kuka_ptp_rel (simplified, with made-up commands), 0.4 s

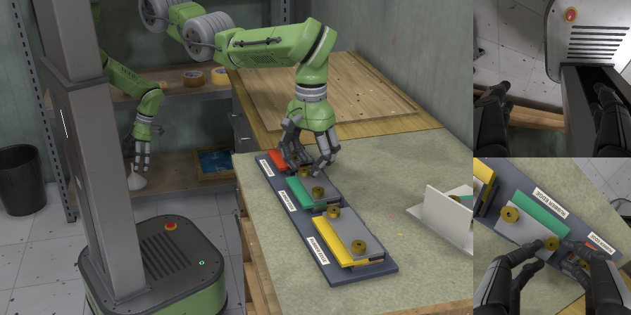R joints 81 7 59 39 131 133 -61, 157 -684 925, 0 0 -100, -35 94 0, 28, tips 19 -22 147, 18 22 147, -18 21 146, -18 -21 146. L joints -6 -20 -12 78 158 85 -110, 59 189 552, -42 0 -91, 0 -100 0, 126, tips 18 74 147, 18 -74 147, -18 -74 147, -18 74 147. Torso joints 749. Base. Camera -415 -1376 1465, 43 75 -50, 85 -53 -5

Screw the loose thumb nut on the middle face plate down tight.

R: PTP_REL {A1 0.17, A2 -1.70, A3 3.84, A4 -3.52, A5 1.53, A6 -2.29, A7 -11.73}
R: GRIP(27.5)
L: PTP_REL {A1 -0.09, A2 -0.03, A3 0.01, A4 0.07, A5 0.01, A6 0.06, A7 0.06}
